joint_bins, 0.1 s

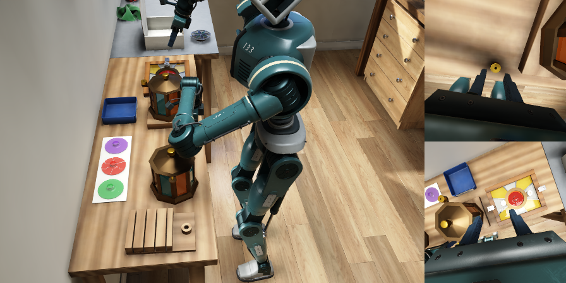R joints 87 90 -75 134 -99 84 51, 374 -356 269, 38 -5 -92, -12 -99 0, 60. L joints 63 9 -93 106 -117 88 95, 300 -45 47, -2 -3 -100, -4 -100 3, 38. Torso joints 493. Base. Camera 300 1080 1033, -5 -73 -69, -100 6 0

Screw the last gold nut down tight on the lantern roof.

128 128 128 128 128 128 128 140 127 128 127 124 127 125 123 88 128 128 128 128
